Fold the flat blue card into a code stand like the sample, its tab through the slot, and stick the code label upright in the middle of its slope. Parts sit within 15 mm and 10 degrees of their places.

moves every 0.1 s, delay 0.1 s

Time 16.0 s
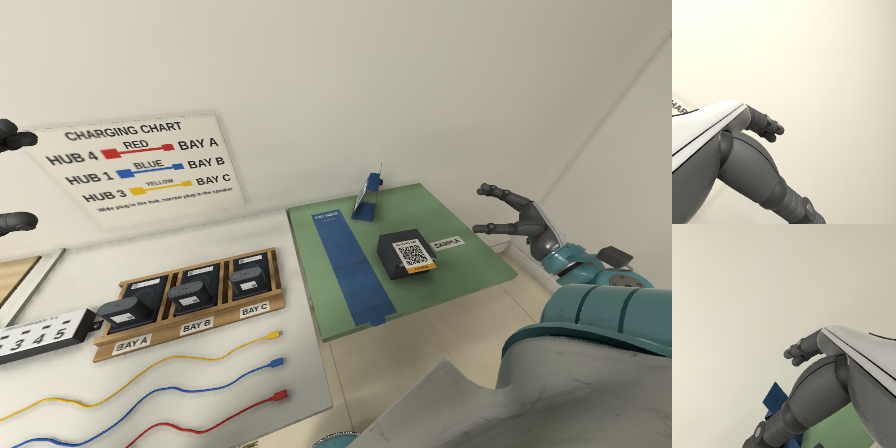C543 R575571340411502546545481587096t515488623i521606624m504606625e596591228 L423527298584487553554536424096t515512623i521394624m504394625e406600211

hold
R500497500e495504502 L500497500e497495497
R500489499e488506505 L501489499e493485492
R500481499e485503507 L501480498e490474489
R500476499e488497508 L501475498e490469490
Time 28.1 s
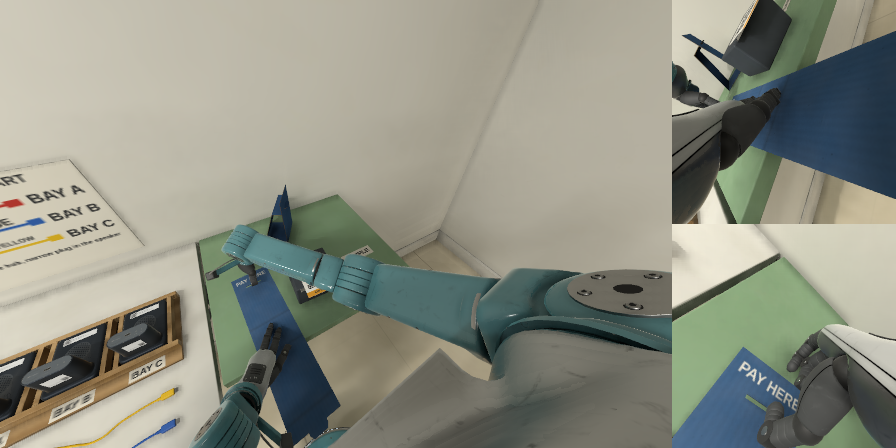C543 R435644349507599487451515586027t516518606i516576607m506543575e512588306 L459652284482598506494505400031t555396574i526355595m503345601e418609202

L502511495m502502501
L499511499i502503503m503501500
L499509499497501501500m503503502
Lm504503502
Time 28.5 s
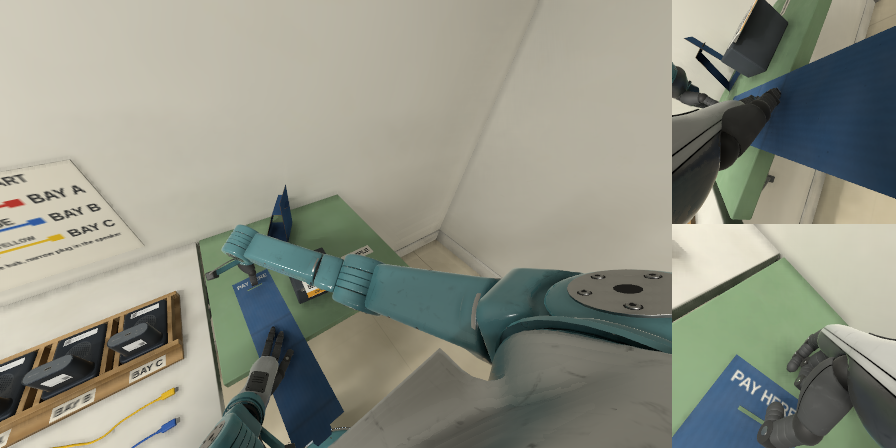C543 R435644349507599487451514586027t516518606i516576607m506543575e511588307 L460654283482598508494507400032t555396574i526354594m503344599e419610199

Lm504503502
Li503504505m504503502
R499502498500499500500 Lm504502499
R495506491500495500500e501501500 Lm505502500
R492510486500493500500e501500501 Li503505506m505501498
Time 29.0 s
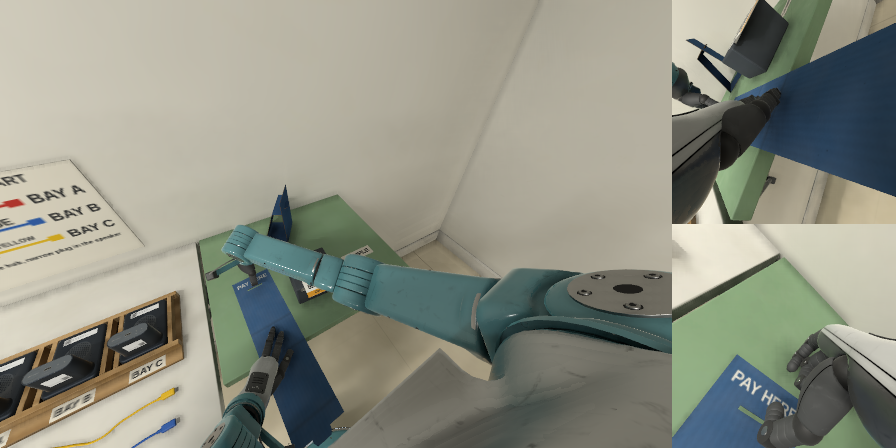C543 R435644349507599488451514586027t516518606i516576607m506543575e512588306 L460654283481598509494508401032t555396574i526354594m503344599e419609199

R495509490500495500500e502499502 Li503506507m504503501
R500506495e503500502 Li503507508m503503503
R503503497e506501503 Li503508509
R504502495e507503503 Li503508509m501503505
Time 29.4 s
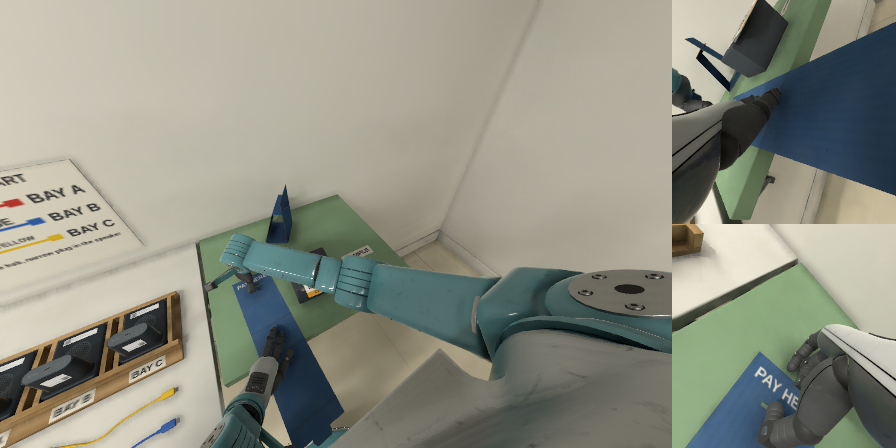C543 R433647345508599489445514582027t516518606i516576607m506543575e512588307 L460654283482598509494508401032t555396574i526354593m506344596e419609199

R503502495i500501501e506503502 Li503508510
R502501497e504502500 Li503509510m500503505
R502497498500500500500e503501501 Lm500504505
R501492499 Li504508508m500504505
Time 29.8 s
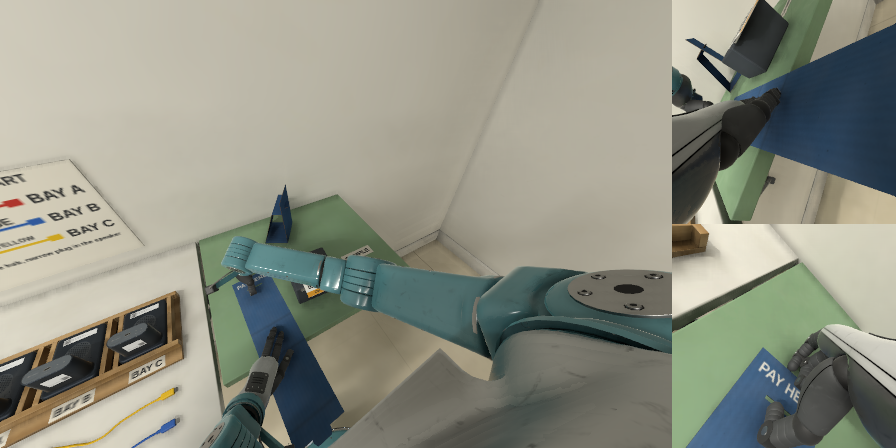C543 R434647343508599489445514582028t516518606i516577607m506543575e514589308 L460653283482598509494508401032t555396574i526354595m506345598e418609199

R501485499i500498500 Li504508509m500504505
R502479498501500501500 Li504510510m499504505
R503473497502500501500i500497499 Lm499504506
R504469494502500501500i500496499 Li504509509
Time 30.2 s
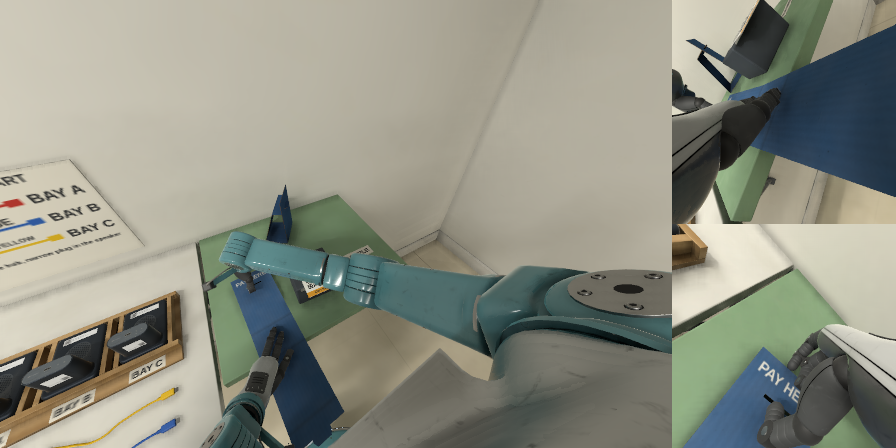C543 R435641342507599490445512583029t516518606i516579608m506543575e516589309 L460653283482598510494509401031t555396574i526355595m506345599e419609199

R507465490502500502500 Li504510510m499503504
R509464486502500502500i500496499 Lm499504505
R513464482502500501500i500496499 Lm499505505
R515466478502500501500 Lm499505506
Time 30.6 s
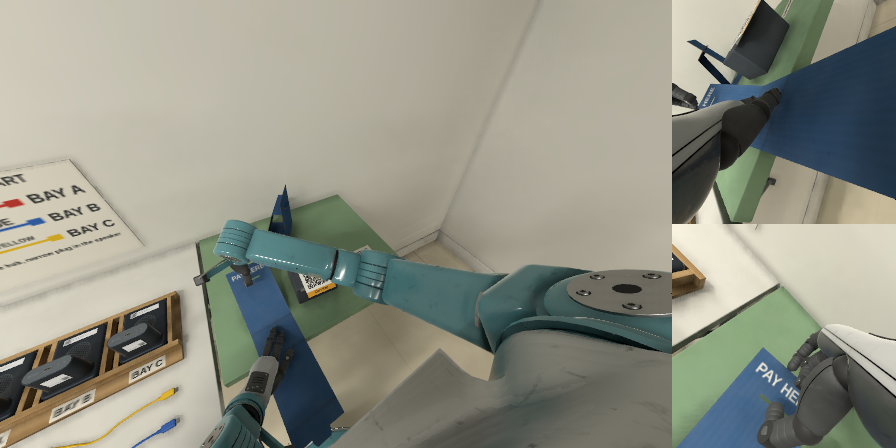C543 R437627339504600493445508583028t516518606i516578608m506543575e521590312 L460653283482598510494509401031t555396574i526356596m505346601e418609199

R517469475502500501500i500496499e511502504
R517475475502500501500e511497508 Lm498505506
R515482477502500501500i500497500e510495510 Li505510510
R511489482e507497506
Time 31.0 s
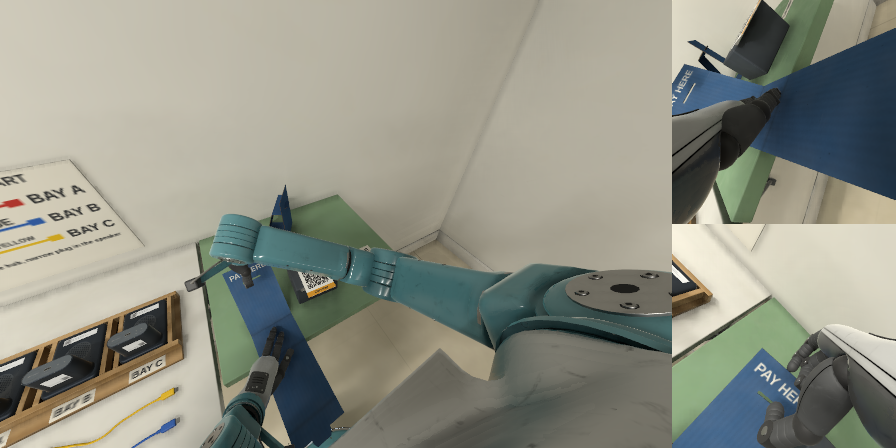C543 R444613329501600497445503583027t516518606i516575607m506543575e526590314 L460653283482598510494509401030t555396574i526356597m505346601e418609199

R506495491
R502500497i499499501
Ri499500501
Li505510509
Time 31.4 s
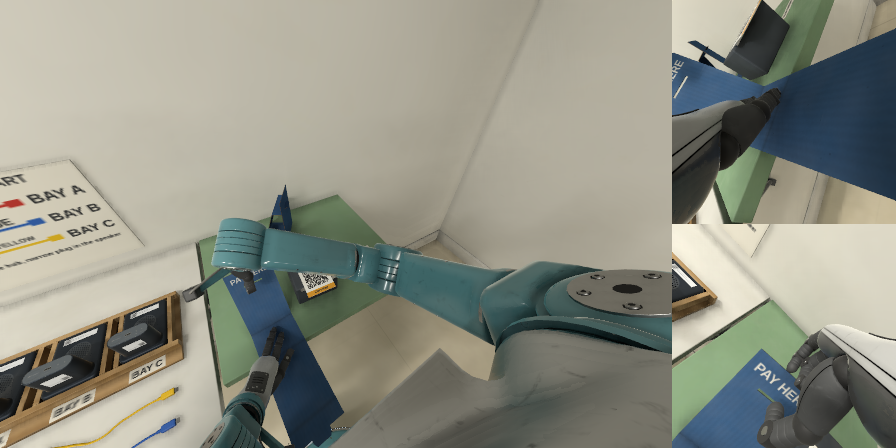C543 R447610324500600499445501583026t516518606i516574607m506543575e528589316 L460653283482598510493509401030t555396574i526357597m505346602e418609199

Ri500498500 Lm498505506
R502501496500500500500t501505500i501495500
R507498490501500500500 Lm498505505
R511496484 Lm498504504
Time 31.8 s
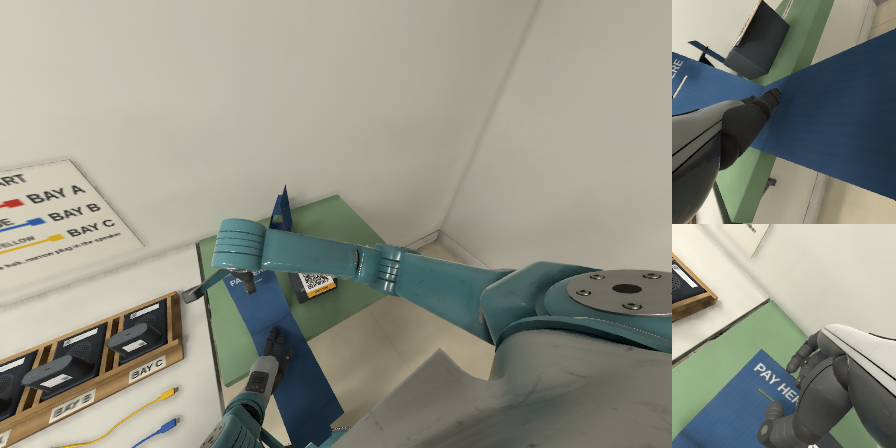C543 R448609323500600499445501583024t516520606i517573607m506543575e528589315 L460653283482598510493509401030t555396574i527357597m505346602e418609199

R512497482500500500500i500496501
R512500482499501500500t500501500i500496501 Lm498506505
R512504483498503501500t500501500i500496501
R511508487496506503500t500503500i500496501
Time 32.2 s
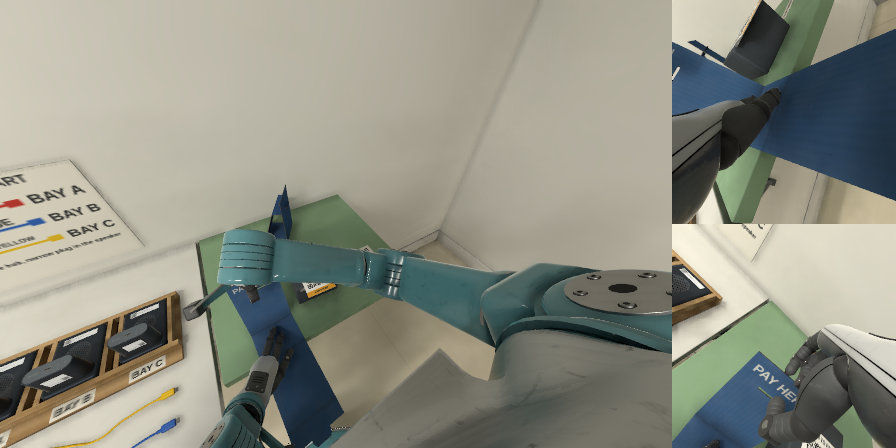C543 R453606316498600500446499584018t517523606i517568606m506543575e529591314 L460653283482598510494509401030t555396574i527357597m505347601e418609199

R508511491495509504500t501504500i500497502 Lm498505505
R505512496495507502500t501504500i500498503 Li505510510m498504505
R502511499497503500500t500504500i499500505
R501510500t500503500i499501506 Li505510510
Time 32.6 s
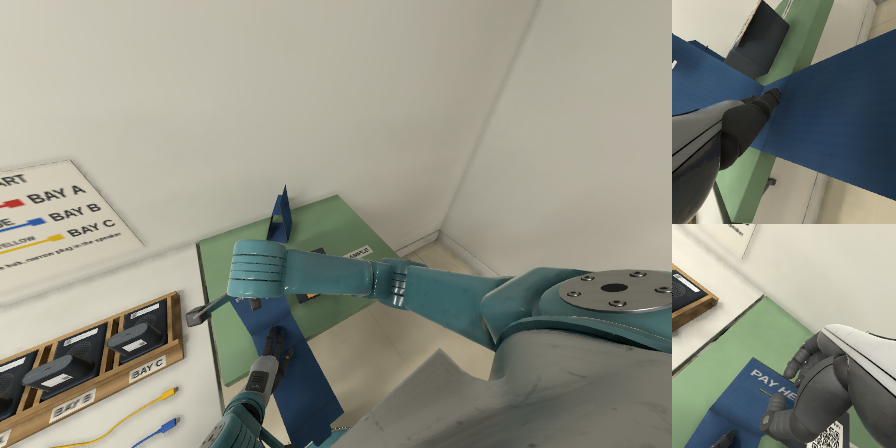C543 R455607313491600496454500589010t517527606i519560602m506543575e532595312 L460653283482598510494509401030t555396574i527357597m504346601e418609199

Rt500504500i499501506 Li505510510m498506507
Rt500504500i499501506
Rt500505500i499501506
Rt500505500 Li505509509
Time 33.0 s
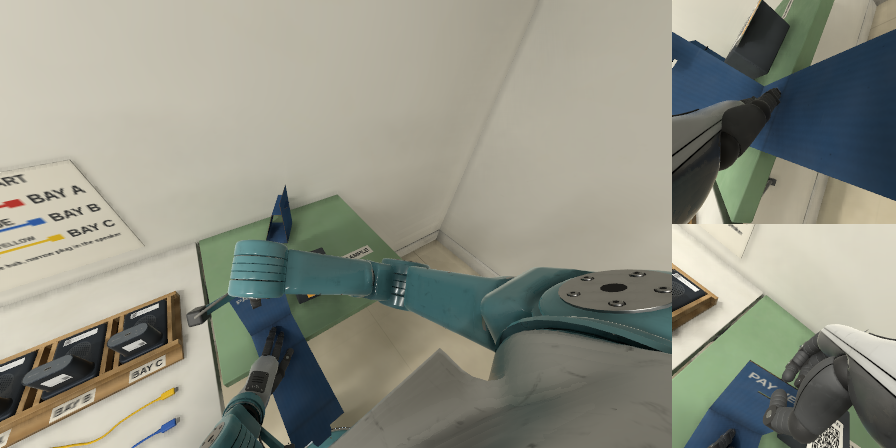C543 R455607313491600496454500589002t517532607i520555601m506543575e532595311 L460653283482598510494509401030t555396574i527357597m504347602e418609199

Rt501505500i499502507
Rt500504500
Rt500504500i499502507
Rt500503500i499502507
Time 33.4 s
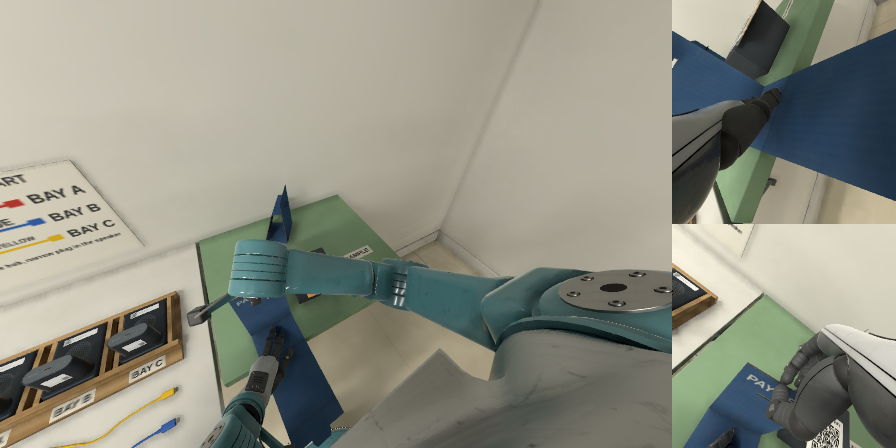C543 R455607313492600496454500589000t518537607i520551601m506543575e532595311 L460653283482598510494509401030t555396574i527357597m504347602e418609199

Rt500500499
Ri499502507 Li505509508
Rt500500499
Ri499502506
Rt501506497i499504505m500500499
Rt501512494i499501503m500500497
Rt502517491i500497501
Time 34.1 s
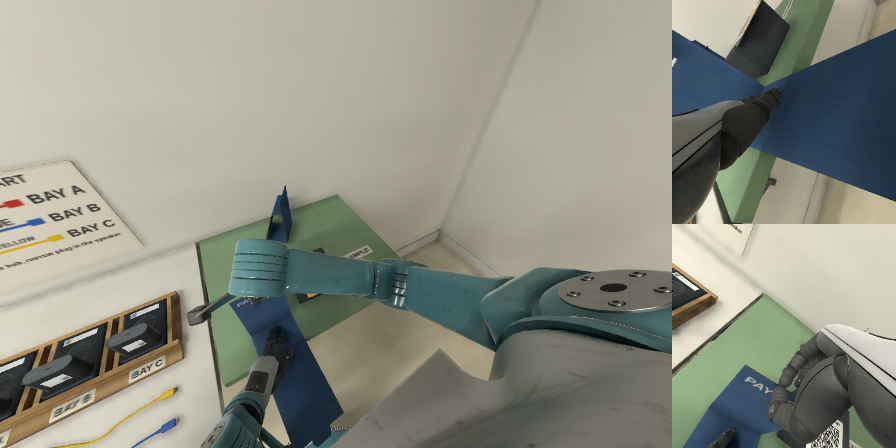C543 R456607313492600495454500589000t518535607i521547601m506543574e532595311 L460653283482598510494509401030t555396574i527357597m504347602e418609199

Rt502516491m500500497
Rm500500497
Ri500495501m500500497
Rm500500497
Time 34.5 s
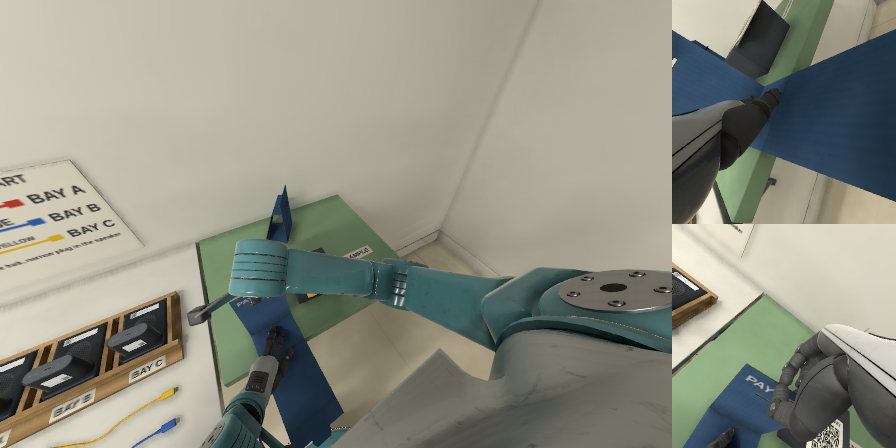C543 R455607313492600495454500589000t517538606i521548600m506543571e532595311 L460653283482598510494509401030t555396574i527357597m504347602e418609199

hold
Rm500500497 Li506509509
Lm499506506
Rm500500497
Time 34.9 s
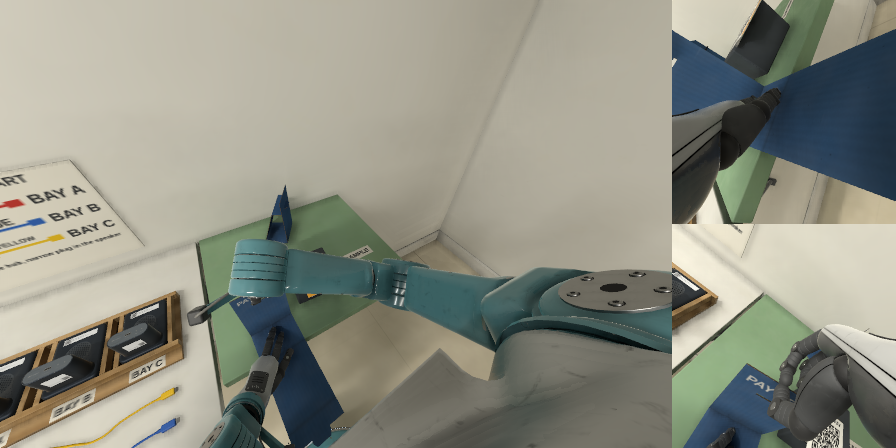C543 R455607313492600495454500589000t517538606i521547600m506543567e532595311 L460653283482598510494509401030t555396574i527357597m504347602e418609199

Li506508509
Rm500501498
Li505508508
hold
R498510501m500501499
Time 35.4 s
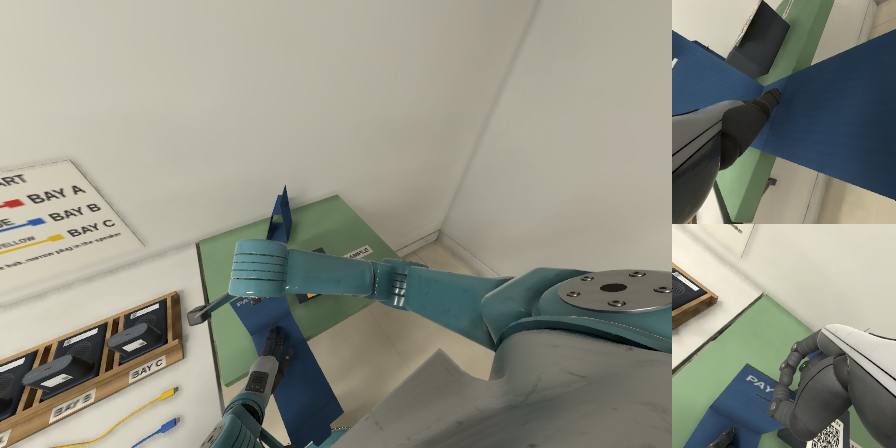C543 R455607313492600495454500589000t517538606i521547600m506544564e532595311 L460653283482598510494509401029t555396574i527357598m504347602e418609199

R497512501 L499507496
R497513501 L499497495e497499508
R498514501 L499487494494500499500i505506505
L500481494498499496500i504505504m500503503
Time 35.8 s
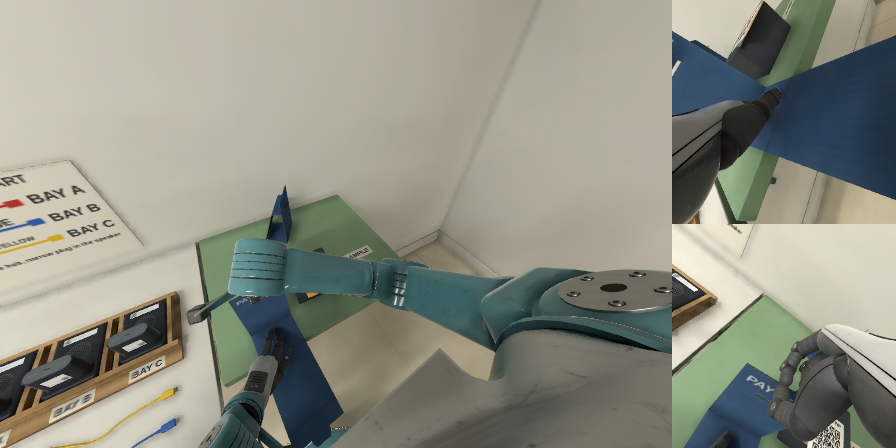C543 R455607314491599495454500589000t517538606i521547599m506545563e532595311 L460651282482598508494507400025t555396574i529362603m503351606e418609199

L501478494503497492500i502502500m501496497
L503477495507495489500i497494494m501495495
L504478495509495487500i495492492
L504481495509495488500i496491491m500499498
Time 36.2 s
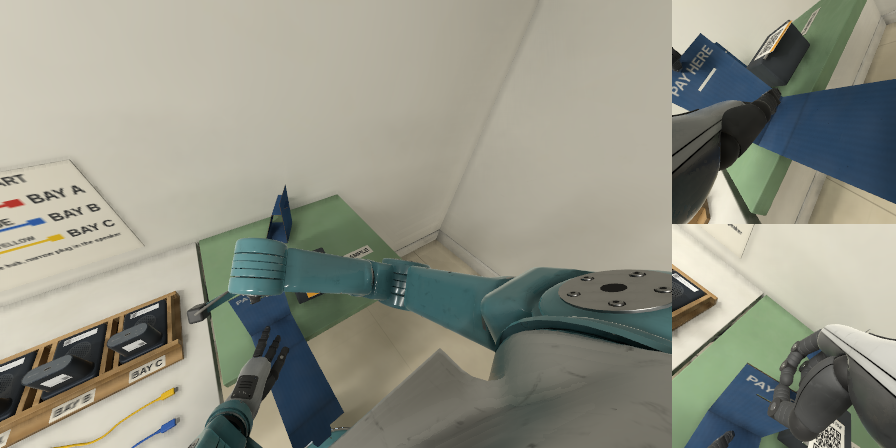C543 R455607314491599495454500589000t517538606i521547599m506545563e532595311 L461642280494599514500514401025t555396574i530366607m504348604e416608196

L503487496506497491500i498494493m500501500
L501494499503499495500m500501500
Li500496496m500496495
hold
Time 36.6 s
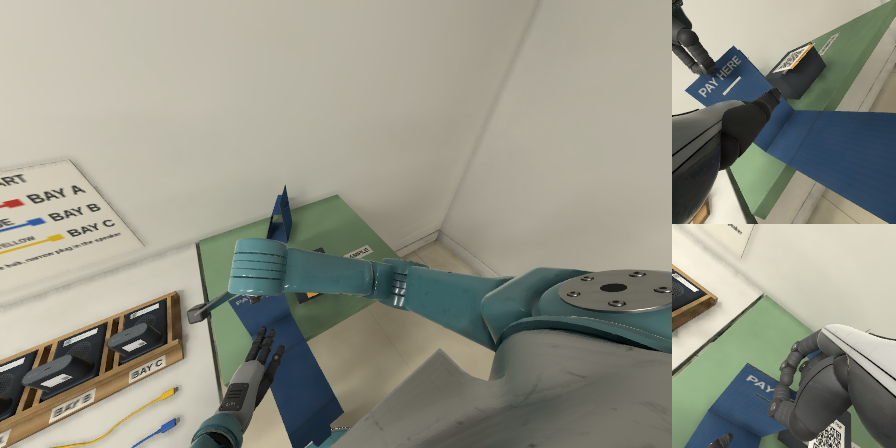C543 R455607314491599495454500589000t517538606i521547599m506545563e532595311 L463637279504597522506522403025t555396574i526361602m504353609e415607189

hold
Li500497496
hold
Lm500501500
L499501501i500497496m500497496
hold
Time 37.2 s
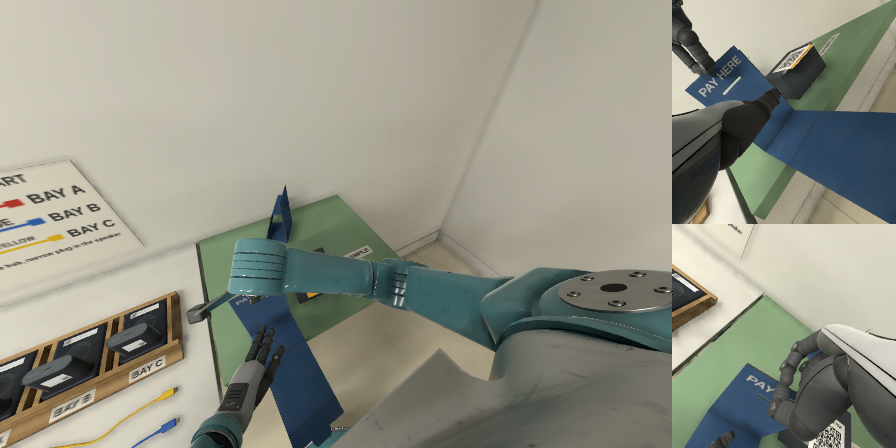C543 R455607314491599495454500589000t517538606i521547599m506545563e532595311 L463637279504597522506522403027t555396574i526359600m504350607e415607189

hold
hold
L499500501t506503502i499500500m500498497
Lt521524515i495510510m499529517
Lt520553534i492520517m500579513
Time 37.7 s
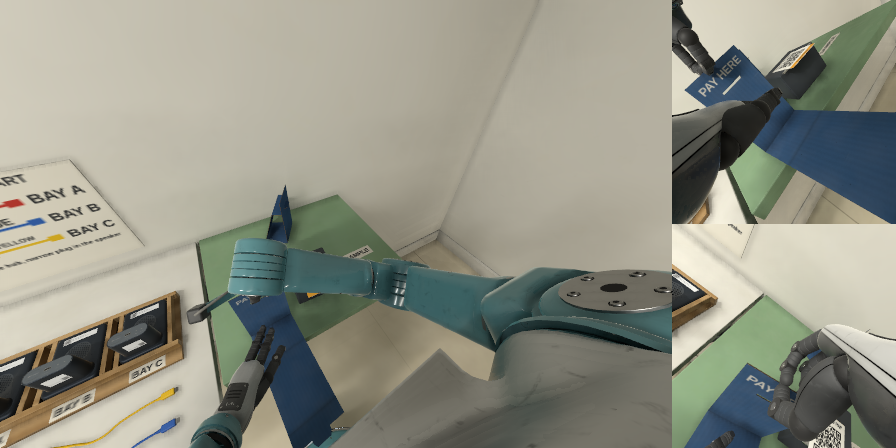C543 R455607314491599495454500589000t517538606i521547599m506545563e532595311 L463637279504597522506522403028t558398575i526359600m504351607e415607189

Lt494580545i491530520m501599481
Lt449593537i493522513m503575451
Lt446569520i496518509
Lt457539504
